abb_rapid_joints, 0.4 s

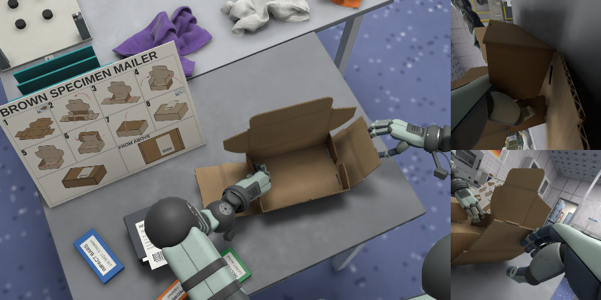R joints 100 66 42 103 -17 -22 -77, 493 -189 96, 8 63 -77, 71 50 49, 38, tips 13 15 104, 18 66 105, 3 64 105, -11 64 103. L joints 107 20 6 105 -48 18 -131, 525 98 29, 70 -12 -70, 2 99 -14, 0, tips 8 -34 103, 19 -44 105, 7 -44 104, -10 -44 101. Torso joints 695. Base. Camera 78 274 1287, 39 -9 -92, -27 -96 -2
T_ROB_R: MoveAbsJ [100.2,66.1,41.5,103.4,-16.8,-21.5,-77.2], vmax, fine, tool0;
T_ROB_R: g_MoveTo 38.0;
T_ROB_R: Set_thumb [12.5,14.7,104.5];
T_ROB_R: Set_index [18.0,66.3,105.4];
T_ROB_R: Set_middle [3.1,64.4,105.3];
T_ROB_R: Set_ring [-10.5,64.1,102.6];
T_ROB_L: MoveAbsJ [107.0,19.7,6.5,105.0,-47.8,17.9,-130.9], vmax, fine, tool0;
T_ROB_L: g_MoveTo 0.0;
T_ROB_L: Set_thumb [8.2,-34.0,103.3];
T_ROB_L: Set_index [18.6,-43.6,105.2];
T_ROB_L: Set_middle [7.0,-43.6,104.2];
T_ROB_L: Set_ring [-9.8,-43.6,101.4];
Set_torso [695.4];
Set_base [0.0,0.0,0.0];

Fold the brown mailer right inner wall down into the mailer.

T_ROB_R: MoveAbsJ [105.4,70.0,41.9,102.7,-8.6,-29.3,-82.0], vmax, fine, tool0;
T_ROB_R: g_MoveTo 26.8;
T_ROB_R: Set_thumb [12.5,20.7,104.5];
T_ROB_R: Set_index [18.0,61.5,105.4];
T_ROB_R: Set_middle [3.1,59.3,105.3];
T_ROB_R: Set_ring [-10.5,58.1,102.6];
T_ROB_L: MoveAbsJ [106.3,19.4,6.6,104.2,-47.8,17.6,-130.9], vmax, fine, tool0;
T_ROB_L: Set_thumb [13.5,-63.1,88.2];
T_ROB_L: Set_index [15.7,-27.1,96.7];
T_ROB_L: Set_middle [4.6,-33.6,97.6];
T_ROB_L: Set_ring [-8.9,-36.6,97.5];
